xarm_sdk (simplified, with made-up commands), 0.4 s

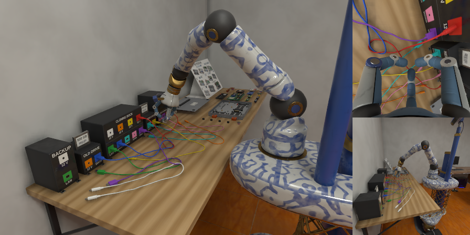R 584 -61 108, 38 5 -92, 57 -80 19, 18, tips 0 -17 133, 15 8 132, -15 9 133. Base. Camera 41 841 494, 43 -83 -34, -89 -45 -4
arm.set_servo_cartesian([583.8, -60.5, 107.7, 168.2, -19.7, 39.8])
arm.set_gripper_position(110)
arm.move_thumb(0.0, -17.0, 132.6)
arm.move_index(15.0, 8.4, 132.5)
arm.move_middle(-14.8, 8.9, 132.9)
base.move(0.0, 0.0, 0.0)

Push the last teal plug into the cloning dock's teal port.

arm.set_servo_cartesian([614.1, -99.9, 72.8, 168.8, -19.2, 40.0])
arm.set_gripper_position(109)
arm.move_index(15.1, 8.4, 132.4)
arm.move_middle(-14.7, 8.9, 133.0)
base.move(0.0, 0.1, 0.0)
